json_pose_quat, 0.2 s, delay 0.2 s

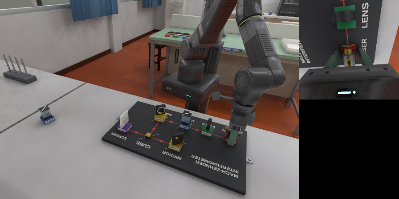R 428 354 31, 0 0 -100, -98 -22 0, 54. Camera 1005 408 486, -68 -50 -53, -61 79 3
{"arm": {"position": [0.428, 0.354, 0.031], "rotation": [0.000, 0.781, -0.625, 0.000], "gripper": 0.054}}

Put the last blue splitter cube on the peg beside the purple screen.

{"arm": {"position": [0.431, 0.349, 0.076], "rotation": [0.001, 0.782, -0.623, 0.000]}}
